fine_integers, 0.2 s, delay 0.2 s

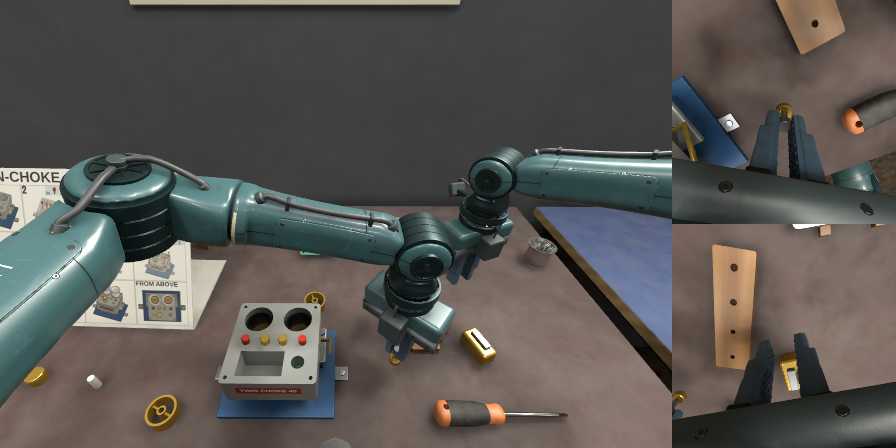R 507 -229 106, 0 1 -100, 38 -93 -1, 21. L 375 -96 83, 0 0 -100, -65 -76 0, 11. Base. Head 0 37. Camera 116 0 518, 80 0 -60, 0 -100 0
50715,-22907,10646,-30747,-5988,-104,2060,37521,-9569,8320,-29440,10930,-69,1057,0,0,0,-17,6461

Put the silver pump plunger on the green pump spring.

50712,-22882,10676,-30753,-5994,-112,2060,35659,-1383,16060,-29435,10924,-29,771,-6,3,-1,-15,6462
